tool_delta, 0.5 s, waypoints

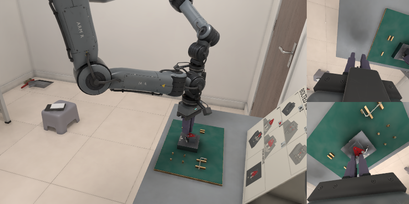R 155 559 776, 0 100 -1, -72 0 -69, 12. L 203 507 985, 0 100 0, -22 0 -98, 20. Base. Camera 629, 2 49 87, 100 -3 0

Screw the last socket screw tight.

R500500500500500496488 L500500500
